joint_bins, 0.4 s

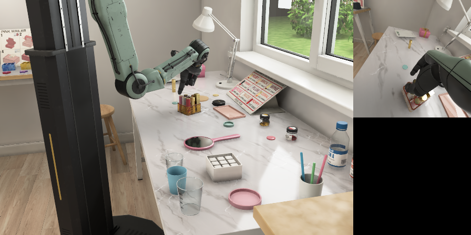R joints -62 6 105 38 -91 -27, 147 461 109, -35 -8 -93, -23 97 1, 18, tips 19 30 149, 20 82 150, 8 53 89, -14 48 79. Torso joints 675. Base. Camera 793 -1015 553, -39 85 -34, 91 41 -3

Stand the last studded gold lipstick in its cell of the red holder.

105 135 124 112 156 179 45 128 128 128 128 128 128 128 128 128 128 128 128 128 128 128 128
